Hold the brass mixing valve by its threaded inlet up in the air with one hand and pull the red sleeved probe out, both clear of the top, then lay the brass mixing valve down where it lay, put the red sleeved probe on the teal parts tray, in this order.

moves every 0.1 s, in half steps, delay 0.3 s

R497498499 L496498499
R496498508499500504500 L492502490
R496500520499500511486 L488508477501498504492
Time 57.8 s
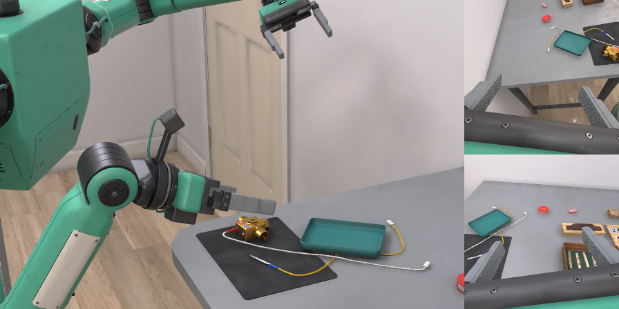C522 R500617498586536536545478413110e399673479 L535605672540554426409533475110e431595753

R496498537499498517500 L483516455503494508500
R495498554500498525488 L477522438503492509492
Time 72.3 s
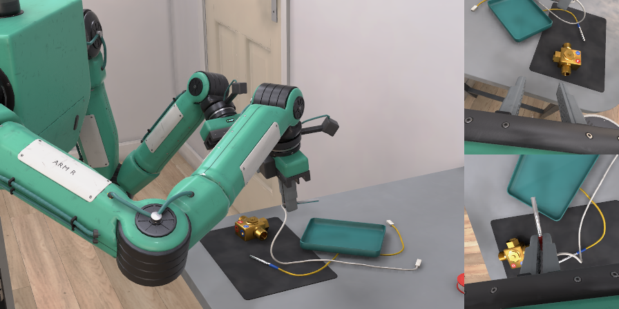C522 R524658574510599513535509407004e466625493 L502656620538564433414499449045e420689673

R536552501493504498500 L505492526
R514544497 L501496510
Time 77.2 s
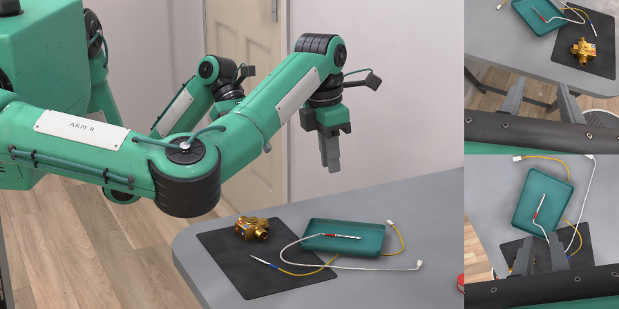C522 R537637576510599503528500404020e475606503 L505653631538564433414499449045e423687679

hold
hold
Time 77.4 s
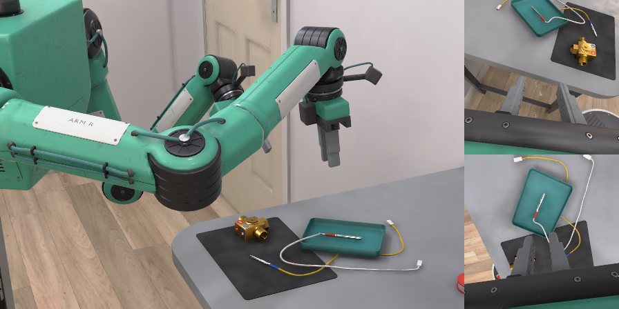C522 R537636575510599503528500404020e475605503 L505653631538564433414499449045e423687679

hold
hold
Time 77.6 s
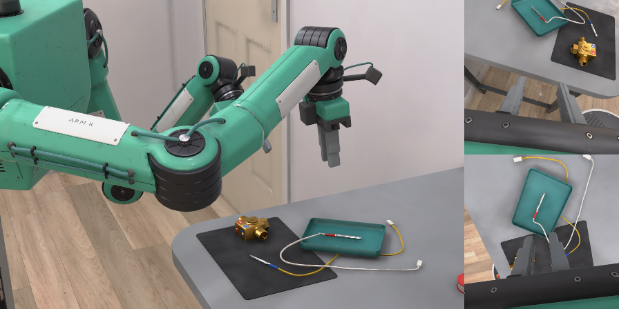C522 R537636575510599503528500404020e475605503 L505653631538564433414499449045e423687679

hold
hold
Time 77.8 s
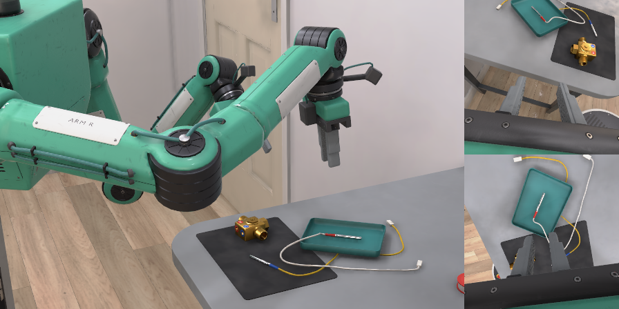C522 R537636575510599503528500404020e475605503 L505653631538564433414499449045e423687679

hold
hold
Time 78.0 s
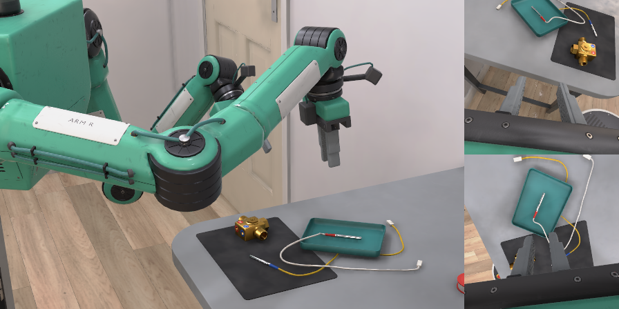C522 R537636575510599503528500404020e475605503 L505653631538564433414499449045e423687679

hold
hold
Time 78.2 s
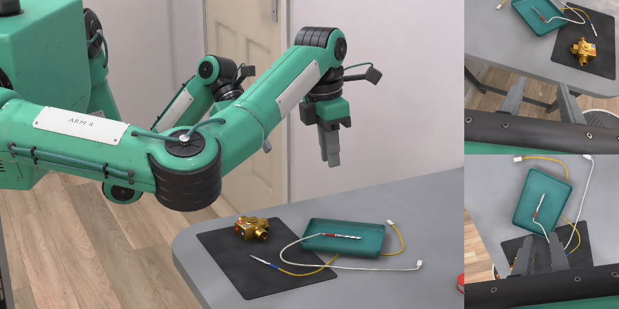C522 R537636575510599503528500404020e475605503 L505653631538564433414499449045e423687679

done
